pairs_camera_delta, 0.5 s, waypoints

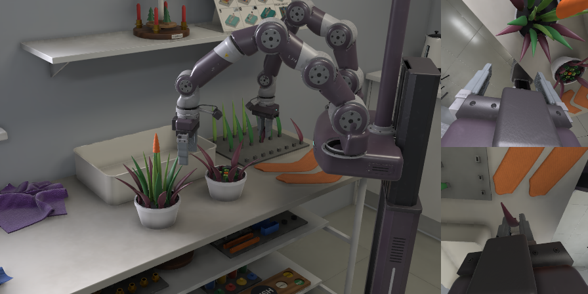R 173 -55 2050, -1 91 41, 80 25 -55, 22. L -99 21 1592, -2 92 39, 20 -37 90, 94. Base. Camera 922, 2 -92 -39

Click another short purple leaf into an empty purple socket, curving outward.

R: position x=-63 y=+34 z=-116 rotation rx=-1.5 ry=+27.6 rz=+12.2 grip=-22 | L: position x=+0 y=+0 z=+0 | base forward=+1 left=+0 turn_left=+0.0
